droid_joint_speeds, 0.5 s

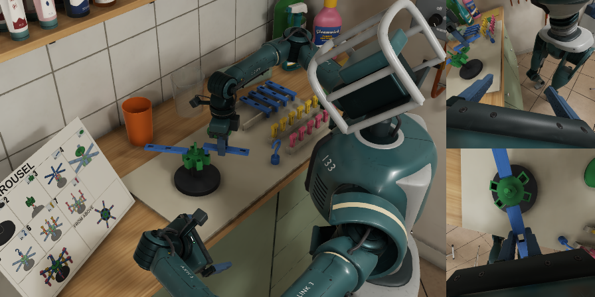R joints 102 50 -97 113 -82 89 63, 414 -196 152, -1 1 -100, -1 -100 -1, 21. L joints 106 66 -112 109 -32 73 -117, 348 174 185, -37 -71 -59, -65 66 -38, 110. Torso joints 447. Base. Camera 138 927 1091, 19 -75 -63, -97 -24 0

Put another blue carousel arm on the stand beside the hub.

[-0.09, -0.01, -0.04, -0.01, -0.07, -0.08, 0.00, 1.00, 0.00, 0.00, 0.00, 0.00, 0.00, 0.00, 0.00, 0.00, 0.000, 0.000, 0.000, 0.000]
